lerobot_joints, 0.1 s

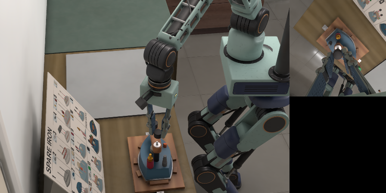R joints -52 32 1 83 -1 65 -14, 366 437 983, 0 -1 -100, 92 -39 0, 25. Torso joints 320. Base. Camera 419 1418 1988, -1 -75 -66, -100 1 1
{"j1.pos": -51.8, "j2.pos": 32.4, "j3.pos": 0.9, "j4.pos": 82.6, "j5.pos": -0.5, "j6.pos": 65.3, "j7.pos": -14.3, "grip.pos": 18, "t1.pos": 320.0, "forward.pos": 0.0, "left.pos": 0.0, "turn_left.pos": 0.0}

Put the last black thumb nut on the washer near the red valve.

{"j1.pos": -52.3, "j2.pos": 32.5, "j3.pos": 0.1, "j4.pos": 82.9, "j5.pos": 0.0, "j6.pos": 64.9, "j7.pos": -14.7, "grip.pos": 9, "t1.pos": 319.7, "forward.pos": -0.1, "left.pos": 0.0, "turn_left.pos": 0.0}
